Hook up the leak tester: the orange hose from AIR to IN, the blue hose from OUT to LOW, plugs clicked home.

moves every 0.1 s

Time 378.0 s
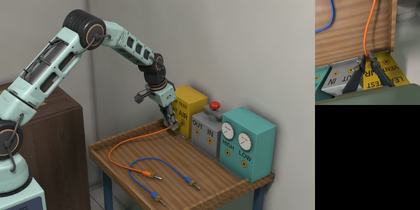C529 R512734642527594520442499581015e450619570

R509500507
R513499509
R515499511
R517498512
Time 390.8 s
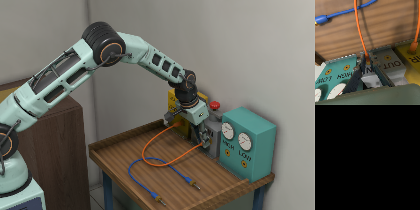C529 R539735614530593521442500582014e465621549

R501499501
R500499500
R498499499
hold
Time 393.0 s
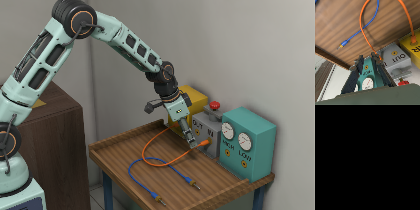C529 R526724598537592510478498598030e447604550

R482497477499520501500
R481498476499520501500
R482498476500519501500
R482499476500519501500e487492502
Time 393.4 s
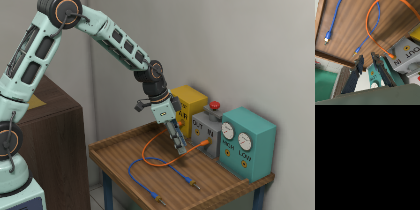C529 R517723588537593499508498600030e438599553

R482501477499519501500
R482502477499519501500
R482503477500519501500
R483503476500519501500
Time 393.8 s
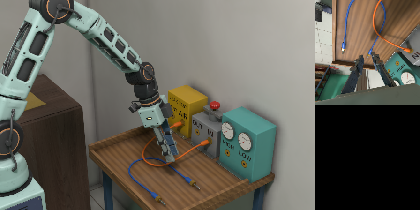C529 R510724579535593490533498594030e433596555

R483504476500519501500
R482506476499519501500
R482507477499519501500
R483509478500519501500
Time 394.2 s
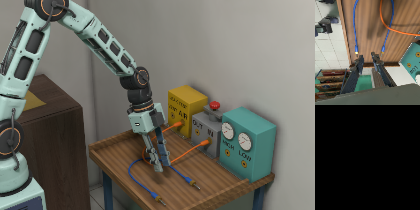C529 R502726567528594480562499579030e429595556

R483512479500518501500
R486513483500516501500
R491512488500513500500
R495510493500509500500
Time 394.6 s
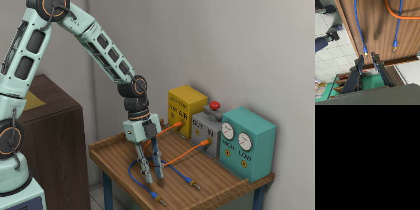C529 R497731561523594475577498564030e430597559

R497508496499506501500
R499505498
R500503500500502500500
hold
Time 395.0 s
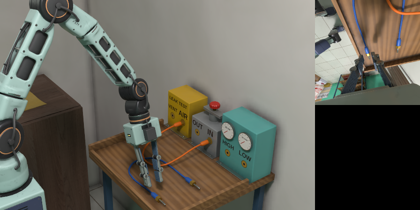C529 R496734560520594473581499559030e431599561

hold
hold
R500507499
R501514499
R501519499
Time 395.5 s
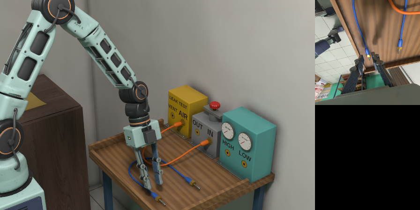C529 R496736559520594473581499559030e433600562

R502520499500501500500
R501518499
R501514499
R500509499
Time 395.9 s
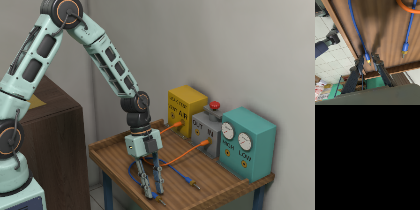C529 R497744559520594472581500558030e437605567

R500505499
R500503499
hold
hold
R500501500500500500490
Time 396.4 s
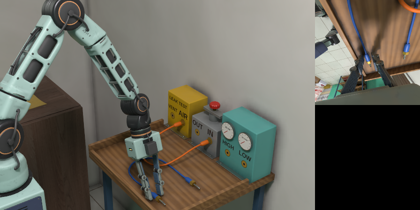C529 R497746559520594473581499558030e437606567

R500501500500500500490
R500501500500500500490
R500501500500500500480
hold
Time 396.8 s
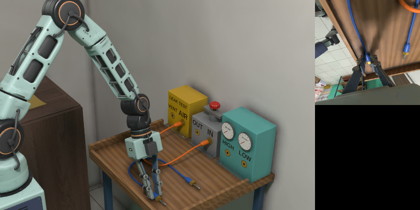C529 R497746559520594473581499558016e437606567

hold
hold
hold
R500497500
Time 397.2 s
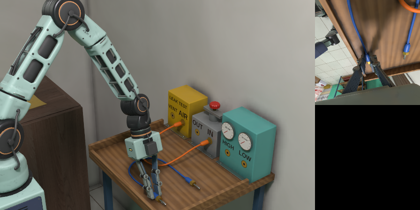C529 R497746559520594473581499558015e437606567

R501491500
R504484500500497500500
R508478500500490500500
R512477501499485500500
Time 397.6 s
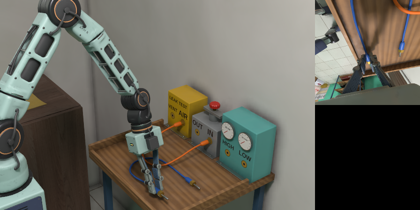C529 R498741559521594474579499561015e435602563

R516479502499482500500e498487479
R520482503500481500500
R523485502501481500500
R524488503500481500500
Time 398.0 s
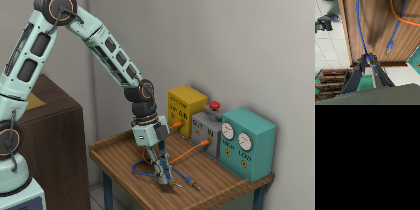C529 R507732560529594481556500583015e435598554

R525491503500482500500
R526492504500481500500
R526494504500481500500
R527496504500481500500
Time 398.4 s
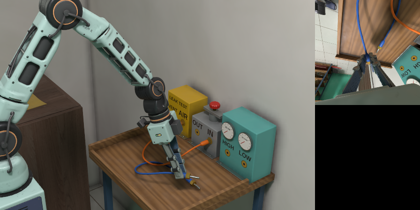C529 R518728561533594489530500595015e440598547

R526498504501482500500
R526498505501481500500
R526499505500481500500
R526501506500481500500
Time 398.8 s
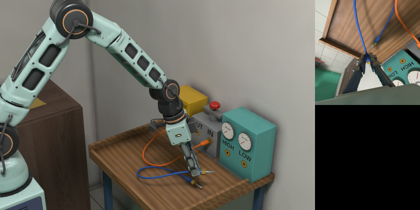C529 R530727563534594499503501600015e448600539

R526503506501481500500
R526504506501481499500
R526505507501481499500
R525506508500481500500
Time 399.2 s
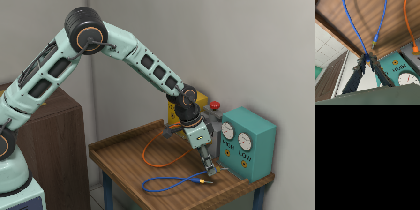C529 R540728566533594508477500597015e458607529

R524508508500481500500
R521509508500483500500
R516508508501486499500
R512507507501489499500
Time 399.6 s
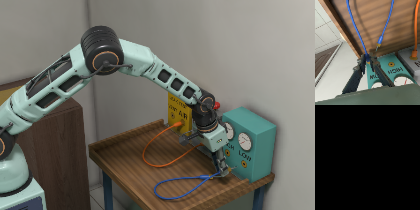C529 R551732570529594517450500587015e467616522

R508505504500493499500
R505504503500495500500
R502502502
R501501500500499500500
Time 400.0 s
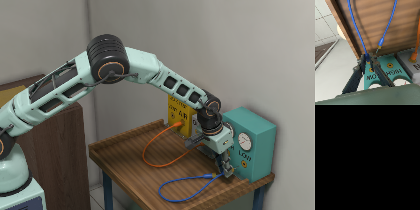C529 R553734571528594519443500582015e470620520

hold
hold
hold
hold
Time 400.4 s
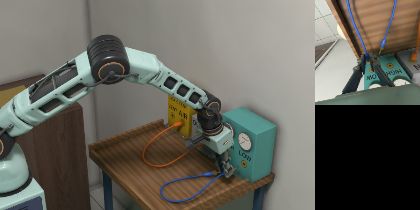C529 R553734571528594519443500582015e470620520

hold
hold
hold
R504500503500500501500
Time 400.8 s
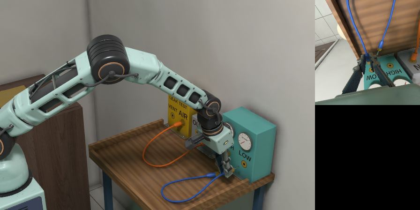C529 R553734571528594519443500582015e470620520

R508499506
R509500506499500501500
R507500505
R506500504
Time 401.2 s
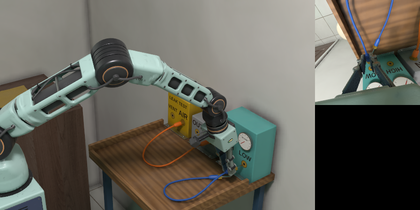C529 R557734573527595519443500582015e472623522

R506500504
R506500504
R505500504
R503500502
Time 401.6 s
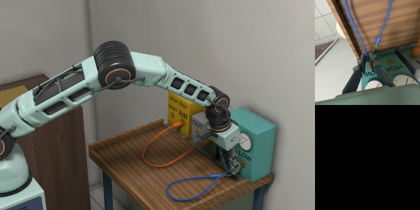C529 R559734575527595519443500582015e474625524

hold
hold
hold
R505499503
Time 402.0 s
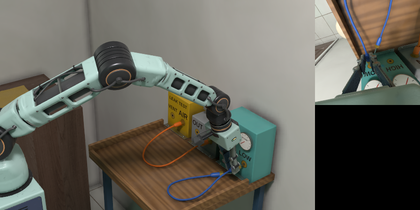C529 R559734575527594519443500582015e474625524

R509499507
R513499509
R516499511
R517498512
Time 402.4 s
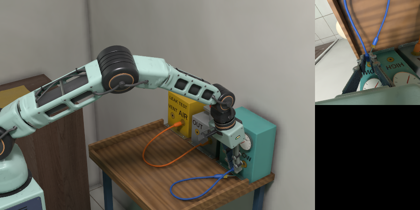C529 R562734577524595517443500582015e476630526

R521498515
R521498515
R518498513
hold
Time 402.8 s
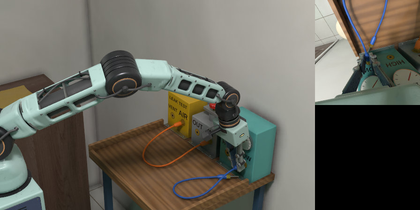C529 R564734579523596516443500582014e478634529

hold
hold
R515498510
R511498508
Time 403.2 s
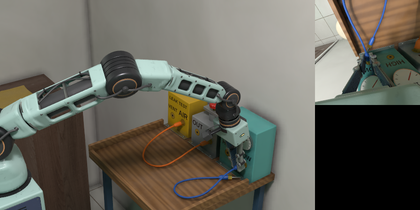C529 R564734579523596516443500582014e478634529

R507499505
R504499503
R501499501
R499499499
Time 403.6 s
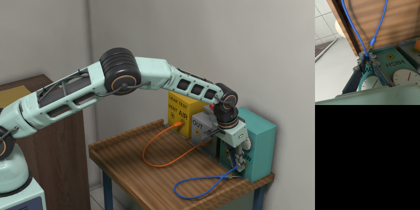C529 R564734579526595518443500582014e476631527

R498500499e499497493
Re500499495
hold
R498499498
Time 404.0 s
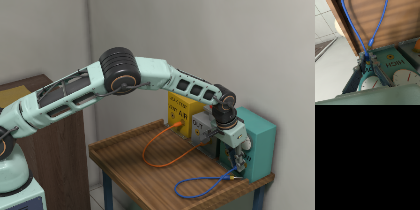C529 R564734579527594519443500582014e476630526

hold
hold
R499499499500499500516
R500499500
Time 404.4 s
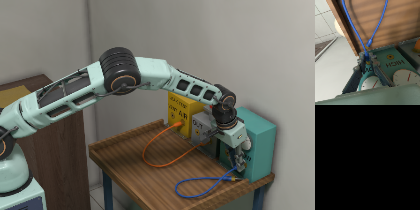C529 R564734579527594519443500582015e476630526

hold
hold
hold
hold
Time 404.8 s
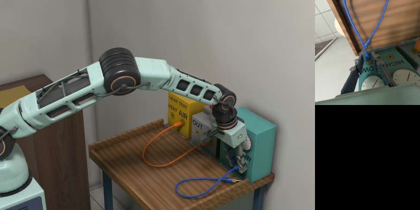C529 R564734579527594519442500582031e476630526

hold
hold
hold
hold
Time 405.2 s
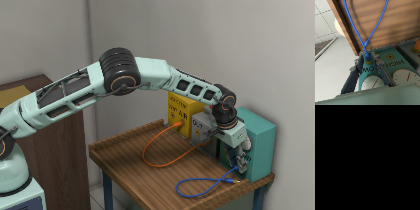C529 R564734579527594519442500582031e476630525

hold
hold
hold
hold
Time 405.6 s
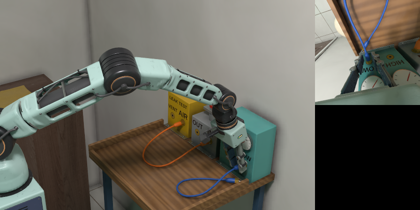C529 R564734579527594519442500582031e476630526

hold
hold
hold
hold
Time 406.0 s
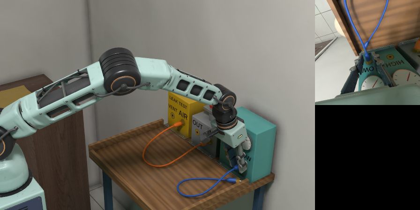C529 R564734579527594519442500582031e476630526

hold
hold
hold
hold
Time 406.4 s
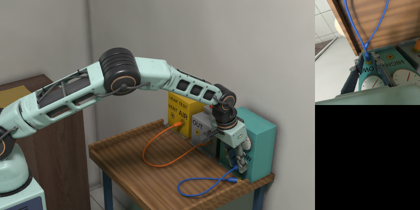C529 R564734579527594519442500582031e476630526

hold
hold
hold
hold
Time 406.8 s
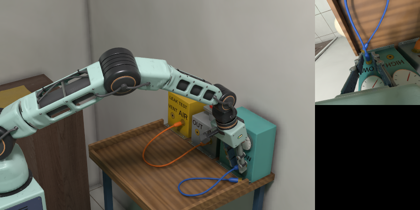C529 R564734579527594519442500582031e476630526

hold
hold
hold
hold
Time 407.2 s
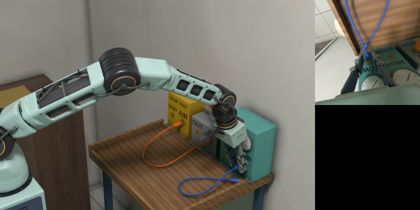C529 R564734579527594519442500582031e476630526

hold
hold
hold
hold
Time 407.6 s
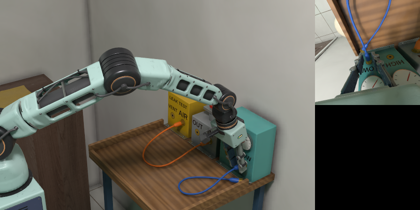C529 R564734579527594519442500582031e476630526

hold
hold
hold
hold
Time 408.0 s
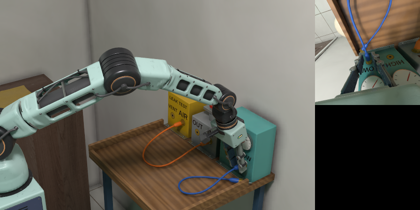C529 R564734579527594519442500582031e476630525

hold
hold
hold
hold
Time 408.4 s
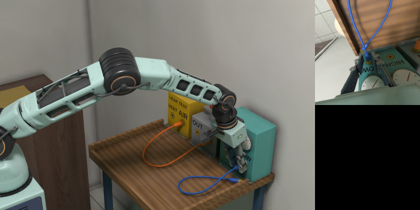C529 R564734579527594519442500582031e476630526

hold
hold
hold
hold
